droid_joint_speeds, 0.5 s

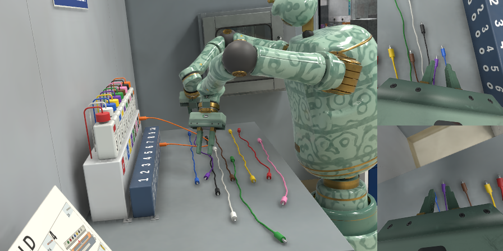R joints 127 44 -130 105 -127 109 -62, 500 -352 87, -4 -48 -87, -99 13 -2, 26. L joints 121 19 -118 108 -130 111 -64, 497 155 89, 21 45 -87, 91 -40 1, 26. Torso joints 237. Base. Camera 552 1420 504, -1 -97 -25, -100 3 -9

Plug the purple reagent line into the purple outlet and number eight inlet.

[-0.13, -0.02, -0.01, -0.08, 0.01, -0.01, 0.13, 0.76, -0.10, 0.01, -0.05, -0.02, -0.04, -0.03, 0.12, 0.76, 0.000, 0.000, 0.000, 0.000]
